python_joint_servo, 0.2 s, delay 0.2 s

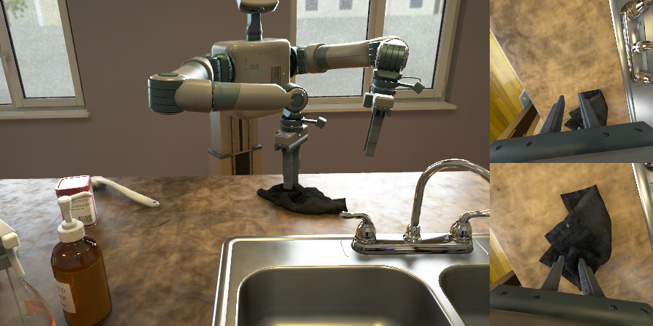R joints 92 46 -96 115 -91 85 45, 550 -229 1055, 0 0 -100, 40 -92 0, 35. L joints 99 3 -92 59 -75 91 -81, 692 -60 1161, -9 -9 -99, 68 -74 0, 33. Torso joints 821. Camera 1354 -935 1541, -77 52 -37, 57 82 -3
right.servo_j([1.613, 0.808, -1.683, 2.005, -1.586, 1.484, 0.784])
right.gripper.move(0.035)
left.servo_j([1.721, 0.046, -1.608, 1.025, -1.303, 1.596, -1.412])
left.gripper.move(0.033)
torso.move(0.821)

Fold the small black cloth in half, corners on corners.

right.servo_j([1.663, 0.803, -1.648, 2.137, -1.588, 1.509, 1.126])
left.servo_j([1.672, -0.050, -1.625, 0.885, -1.320, 1.560, -1.375])
